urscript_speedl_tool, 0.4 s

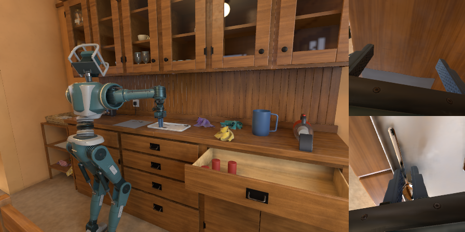R -124 388 1538, 0 100 0, 53 0 85, 16. L -633 295 1885, 1 100 0, 54 -1 84, 110. Base. Camera 599, -1 20 98, 100 3 0

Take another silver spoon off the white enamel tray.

speedl(in_tool([-0.001, 0.000, 0.012, 0.00, 0.00, 0.00]), a=5) # right
rq_move(218) # right
speedl(in_tool([0.000, 0.000, 0.000, 0.00, 0.00, 0.00]), a=5) # left
rq_move(0) # left
set_base([0.000, 0.000, 0.000])
